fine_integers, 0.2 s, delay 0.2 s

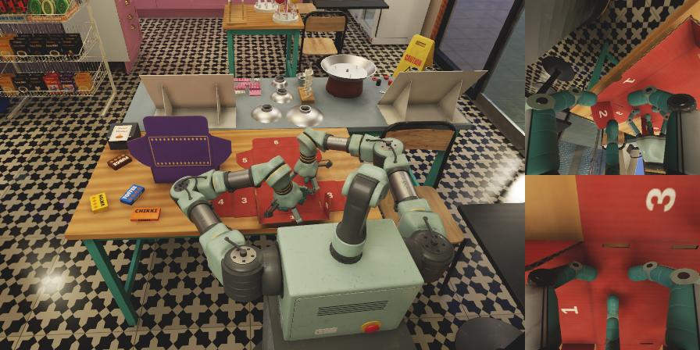R 585 -55 7, -1 0 -100, -87 49 1, 47, tips 0 -31 133, 28 16 133, -27 16 133. L 380 22 107, 16 -35 -92, 40 88 -26, 46, tips 0 31 133, 27 -16 133, -27 -15 133. Base. Camera -390 232 985, 73 -9 -67, -11 -99 1
58517,-5549,710,15783,-27129,-93,4669,0,-3129,13265,2755,1596,13268,-2652,1586,13268,38007,2224,10677,5449,28196,-4667,4627,0,3120,13302,2697,-1608,13289,-2665,-1544,13251,0,0,0

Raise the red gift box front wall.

58511,-5656,-754,15759,-27132,-32,4699,0,-3154,13295,2748,1584,13284,-2673,1609,13314,38901,141,6114,6909,26482,1398,4606,0,3103,13302,2680,-1601,13289,-2743,-1527,13320,-2,20,-3
